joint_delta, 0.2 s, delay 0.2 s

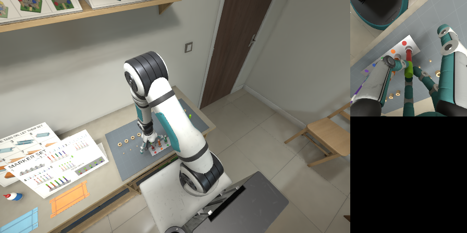R joints -9 40 127 0 13 8, 441 59 140, 0 0 -100, 100 0 0, 11, tips 0 -13 144, 89 -29 145, 8 11 144, -8 11 144, -90 -29 145. Torso joints 862. Base. Camera 3 147 1000, 50 -33 -80, -55 -84 0

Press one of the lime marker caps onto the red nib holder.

R500494503500505500499t500499501i501500500m500500500r500500500l500500500 T499 B500500500
